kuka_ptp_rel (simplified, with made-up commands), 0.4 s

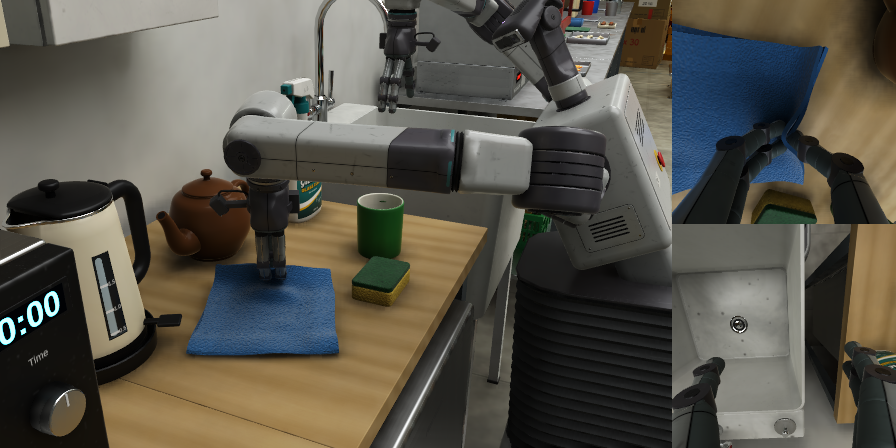R joints 157 15 -82 94 129 -103 -4, 544 42 191, 0 0 -100, 0 100 0, 126, tips 0 -75 146, 12 74 147, -12 74 147. L joints 46 114 -20 84 -59 90 -78, 543 599 45, 6 -13 -99, 44 -89 15, 0, tips 0 13 146, 12 -5 147, -12 -3 147. Torso joints 25. Camera 96 1353 501, 38 -83 -40, -91 -41 0

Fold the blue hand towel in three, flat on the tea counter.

L: PTP_REL {A1 0.02, A2 -1.05, A3 -1.15, A4 2.12, A5 -0.65, A6 -2.34, A7 1.52}
L: SET_thumb({thumb_x 0.0, thumb_y 2.4, thumb_z 0.8})
L: SET_index({index_x 0.0, index_y -3.2, index_z 0.5})
L: SET_middle({middle_x 0.0, middle_y -2.9, middle_z 0.8})
